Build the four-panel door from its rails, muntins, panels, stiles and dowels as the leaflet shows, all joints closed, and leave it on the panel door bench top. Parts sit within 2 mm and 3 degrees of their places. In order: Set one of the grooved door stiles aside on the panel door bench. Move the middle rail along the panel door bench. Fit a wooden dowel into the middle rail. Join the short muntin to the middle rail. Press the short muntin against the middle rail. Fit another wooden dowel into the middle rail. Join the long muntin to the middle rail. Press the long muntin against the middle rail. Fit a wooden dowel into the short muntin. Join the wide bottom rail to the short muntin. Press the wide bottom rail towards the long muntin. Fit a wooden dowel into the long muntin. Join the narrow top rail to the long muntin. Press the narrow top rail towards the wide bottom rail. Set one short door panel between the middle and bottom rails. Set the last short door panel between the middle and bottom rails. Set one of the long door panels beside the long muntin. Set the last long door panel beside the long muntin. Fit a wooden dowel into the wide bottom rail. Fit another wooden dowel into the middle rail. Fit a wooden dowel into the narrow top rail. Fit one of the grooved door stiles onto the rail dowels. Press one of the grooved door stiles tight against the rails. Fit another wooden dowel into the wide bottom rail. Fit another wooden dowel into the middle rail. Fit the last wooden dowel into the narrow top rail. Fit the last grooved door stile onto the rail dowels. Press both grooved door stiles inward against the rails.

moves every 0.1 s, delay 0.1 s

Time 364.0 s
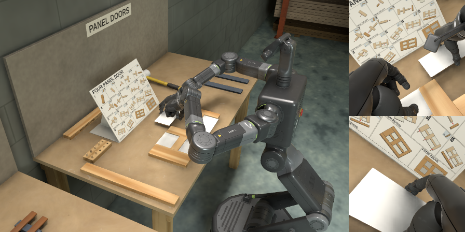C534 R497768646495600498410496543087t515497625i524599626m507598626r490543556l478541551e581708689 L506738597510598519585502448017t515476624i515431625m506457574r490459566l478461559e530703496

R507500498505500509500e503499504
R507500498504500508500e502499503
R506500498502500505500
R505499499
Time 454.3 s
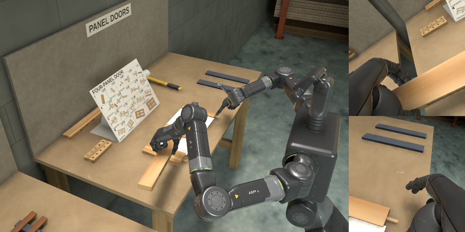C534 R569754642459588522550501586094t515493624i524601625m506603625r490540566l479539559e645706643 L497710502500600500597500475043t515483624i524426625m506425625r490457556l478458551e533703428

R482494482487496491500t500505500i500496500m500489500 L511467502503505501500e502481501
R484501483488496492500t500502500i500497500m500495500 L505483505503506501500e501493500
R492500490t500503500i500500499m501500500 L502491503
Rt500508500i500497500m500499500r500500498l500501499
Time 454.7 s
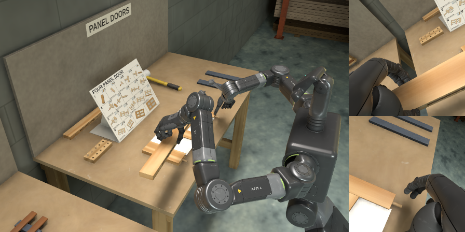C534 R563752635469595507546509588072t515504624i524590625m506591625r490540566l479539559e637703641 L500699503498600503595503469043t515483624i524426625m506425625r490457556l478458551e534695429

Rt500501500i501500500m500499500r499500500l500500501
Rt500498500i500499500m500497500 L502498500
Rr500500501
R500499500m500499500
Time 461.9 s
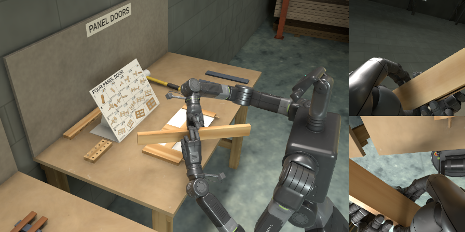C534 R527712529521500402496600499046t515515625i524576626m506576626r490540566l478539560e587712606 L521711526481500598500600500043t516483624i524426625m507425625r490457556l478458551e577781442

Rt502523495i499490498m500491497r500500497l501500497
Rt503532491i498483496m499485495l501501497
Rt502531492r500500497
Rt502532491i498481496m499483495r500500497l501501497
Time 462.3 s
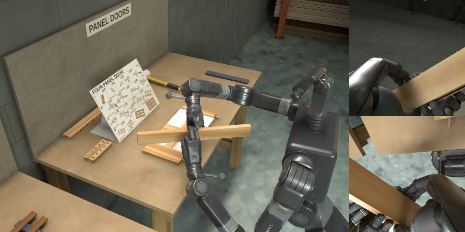C534 R527712529521500402496600499043t515517624i523576625m506575624r490540563l479540557e587712606 L521711526482500598500600500043t516483624i524426625m507425625r490457556l478458551e577781442

hold
Rm500484496r500500497l500500498
Rr500500497l500500498
Lt500483497i499508499m500508498
Rt503533491r500501498l500501498 Lt501500500i500501500m500501500
Lt500501500i500499500m500499500
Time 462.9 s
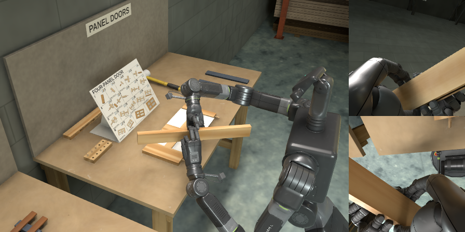C534 R527712529521500402496600499043t515517624i523576625m506575625r490540559l479540553e587712606 L521711526481500598500600500044t516484624i524425625m507425626r490457556l478458551e577781442

Lt500501500i500498500m500499500
Rr500501499l500501499 Lt500501500i500498500m500498500
Lt500501500i500497500m500497500
Lt500507500i500492500m500492500r500501504l500501503
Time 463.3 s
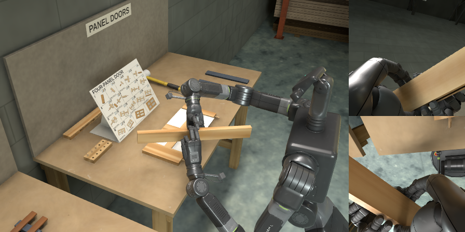C534 R527712529521500402496600499043t515517624i523576625m506575625r490541558l478541552e587712606 L521711526481500598500600500049t516487624i524424625m507423626r490457556l478458551e577781442

Rr499501499l500500499 Lt499512500i500488500m500488500
Lt499509500r500502507l501502506
Lt500504500l500501503
Lt500499500r499499503l501502503
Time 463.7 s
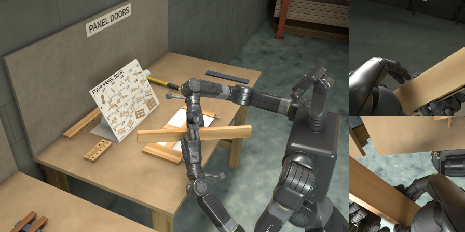C534 R527712529521500402496600499043t515517624i523576625m506575625r490542556l478542551e587712606 L521711526481500598500600500070t515497624i524412625m507412626r490459560l478460554e577781442

Lr500500502l501501503
Lr500500502
Le504505513
Lr500501501l500500501e507508524
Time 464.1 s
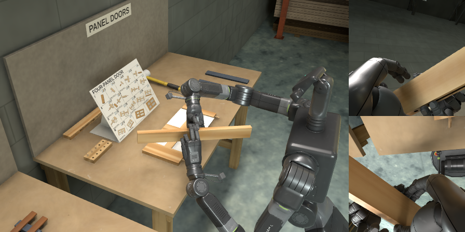C534 R527712529521500402496600499043t515517624i523576625m506575625r490542556l478542551e587712606 L521711526481500598500600500070t515496624i524411625m507410626r490459565l479461559e577781442

Lr500501501e509508529
R501498502 L502499499e508506524
R500499506 L503499491e507503510
R500500511501500501500 L504499483
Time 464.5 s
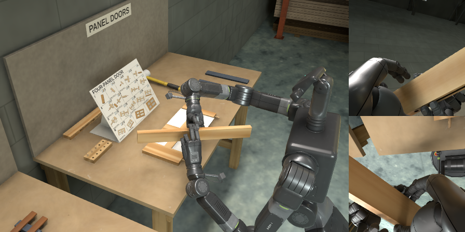C534 R527712530521500402496600499043t515517624i523576625m506575625r490542556l478542551e587712606 L521711525482500598500600500070t515496624i524411625m507410626r490460566l479461559e581784452

R502504516504499503500 L507495475e506501490
R504509519507498506500e508494511 L509490473e504500488
R507515521511497509500 L512478476e497496484
R509517522514497512500 L515466481e487491478
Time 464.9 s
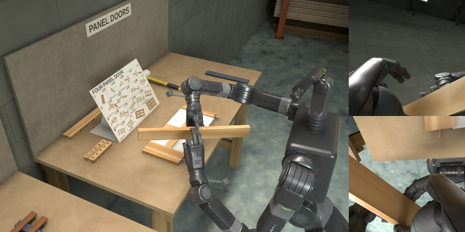C534 R527716538523510403488599508043t515518624i523576625m506575625r490542556l478542551e590710611 L524707514481500598500600500070t515496624i524411625m507410626r490460566l479461559e583784447

R510520521515496512500 L519454486
R510520521515495512500 L520449489
R510519522516495512500 L520446490
R510517523516495512500 L520446491
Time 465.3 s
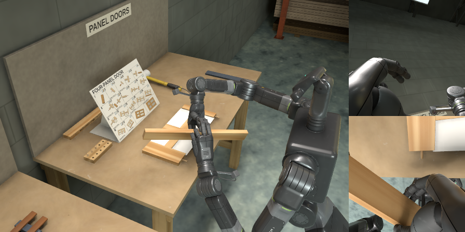C534 R531726547525535410470592527043t515518624i523576625m506575625r490542556l478542551e595709617 L531688509481501598500600499070t515496624i524411625m507410626r490460566l479461559e571776434

R511516524516495512500 L521445491
R511516524516494511500 L521445490e466443452
R511514524516494511500 L521445490e471439456
R511514525516493511500 L520448492500501500500
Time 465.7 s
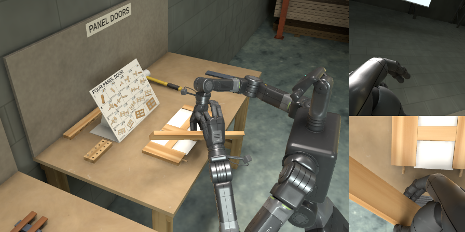C534 R534733556524555420455579541043t515518624i523576625m506575625r490542556l478542551e600708622 L538669506481501598500600499070t515496624i524411625m507410626r490460566l479461559e560760420

R511512526516493511500 L515456496499500498500
R511512526516493510500 L505470503496499496500
R511510526516493510500 L491491512493498493500
R511508524516492509500 L479511519489497491500
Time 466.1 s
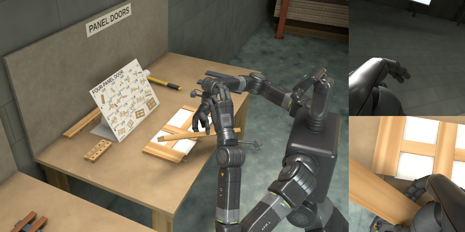C534 R538740567521575437440561552043t515517624i523576625m506575625r490542556l478542551e606707627 L542654505481505598503600495070t515496624i524411625m507410626r490460566l479461559e550741413

R512507524516492509500 L472525524486496490500
R512506524516492509500e519494511 L471532526485496490500
R513505523516492509500 L472537526484496489500
R513503523517492509500 L473540525483496489500
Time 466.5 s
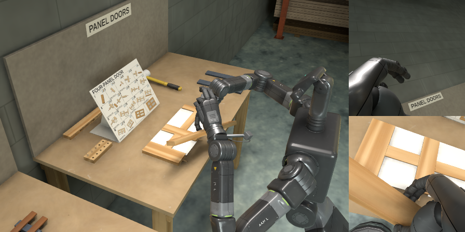C534 R542744578516589458427540556043t515517624i523576625m506575625r490542556l478542551e613705632 L530665515478527594518596477070t515496624i524411625m507410626r490460566l479461559e547736414

R513502521516492508500 L476541523483496490500
R513500521516491508500 L477543521483496491500
R514499519516491508500 L479544519483496491500
R514501518516492508500 L481545517482496491500
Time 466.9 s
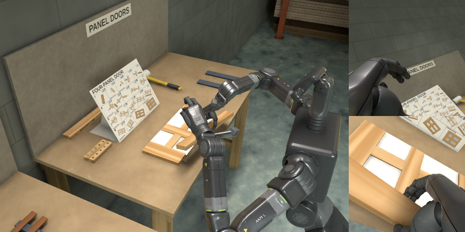C534 R547746589507598484416514552043t515517624i523576625m506575625r490542556l478542551e623704637 L518687524480554582535582455070t515496624i524411625m507410626r490460566l479461559e544734418

R512508514514493506500 L484545515482496492500
R509518511511494504500 L485546513482496492500
R506527506506496503500 L486547510482496492500
R504531502e506512502 L488546508481496493500
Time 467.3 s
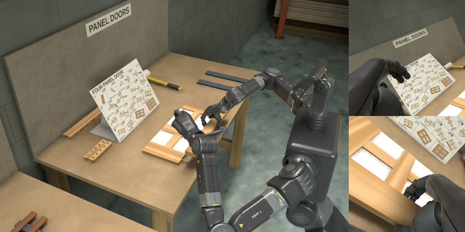C534 R550752594501600500411501546043t515517624i523576625m506575625r490542556l478542551e628707639 L511707529484575564547563439070t515496624i524411625m507410626r490460566l479461559e541734422

R502527500 L490546506481496493500
R501518500 L492546504481496493500
R501508500 L493546500481496493500
L494544498481497494500
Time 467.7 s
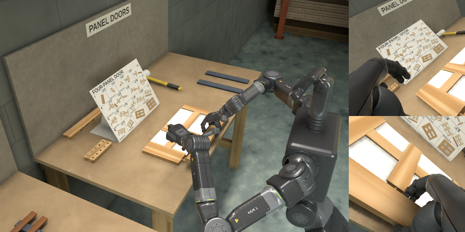C534 R550761594500600500411500546043t515517624i523576625m506575625r490542556l478542551e629710639 L507727530490590541556539427070t515496624i524411625m507410626r490460566l479461559e539734426

R501498499501500500500 L496543496481497495500
L497541494481496495500
L498540492482496495500
L498536491483497496500
